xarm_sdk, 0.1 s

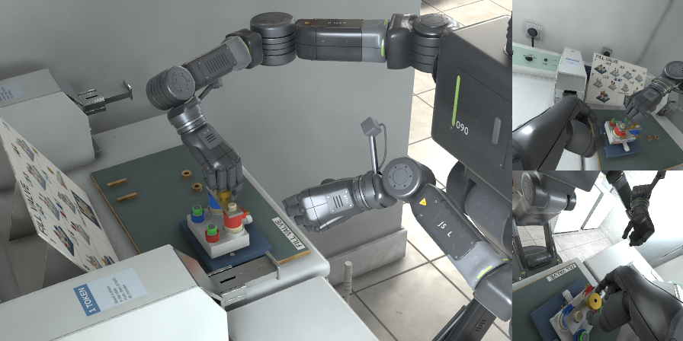R 493 -221 142, 0 0 -100, -38 92 1, 22, tips 15 21 125, 15 72 125, 7 44 74, -10 40 66, -22 39 59. L 431 -43 213, 7 -81 -58, -100 -8 0, 6, tips 15 -31 124, 15 -63 126, 6 -43 74, -10 -40 66, -21 -39 59. Base. Camera 1008 991 1141, -35 -73 -59, -89 46 -3
right.set_servo_cartesian([492.8, -221.3, 141.6, 179.7, -0.1, -157.7])
right.set_gripper_position(193)
right.move_thumb(14.6, 21.1, 124.5)
right.move_index(15.1, 71.8, 125.3)
right.move_middle(6.6, 43.9, 73.7)
right.move_ring(-9.9, 40.4, 65.8)
right.move_little(-21.6, 39.0, 59.3)
left.set_servo_cartesian([430.7, -42.7, 213.4, 180.0, -54.7, -85.4])
left.set_gripper_position(57)
left.move_thumb(15.1, -31.5, 124.1)
left.move_index(15.3, -62.6, 125.6)
left.move_middle(5.9, -43.3, 74.1)
left.move_ring(-10.0, -40.0, 65.9)
left.move_little(-21.4, -39.3, 59.2)
base.move(0.0, 0.0, 0.0)

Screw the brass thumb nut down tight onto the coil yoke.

right.set_servo_cartesian([493.0, -221.3, 141.8, 180.0, 0.0, -155.0])
right.set_gripper_position(194)
right.move_thumb(14.6, 20.8, 124.5)
right.move_index(15.0, 71.7, 125.2)
right.move_middle(6.6, 44.0, 73.9)
right.move_ring(-10.0, 40.3, 65.3)
right.move_little(-21.2, 39.1, 58.9)
left.set_servo_cartesian([430.6, -42.0, 213.8, 180.0, -54.8, -85.4])
left.set_gripper_position(59)
left.move_thumb(15.6, -31.5, 124.0)
left.move_index(15.1, -62.4, 124.9)
left.move_middle(6.2, -43.4, 73.8)
left.move_ring(-10.0, -40.0, 65.8)
left.move_little(-21.1, -39.4, 59.3)
base.move(0.0, 0.1, 0.0)
